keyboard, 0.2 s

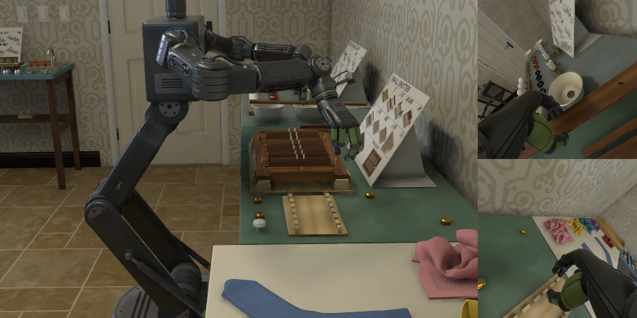R 258 436 1431, 0 100 0, 49 0 -87, 32, tips 15 24 124, 24 70 125, 6 70 125, -10 40 67, -21 39 59. L 249 489 2340, 0 100 2, -3 2 -100, 35, tips 15 -20 124, 24 -69 125, 6 -69 125, -10 -42 56, -22 -41 51. Base. Camera 588, -1 30 95, 100 2 0

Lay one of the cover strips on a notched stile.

L> r45 s2 x15
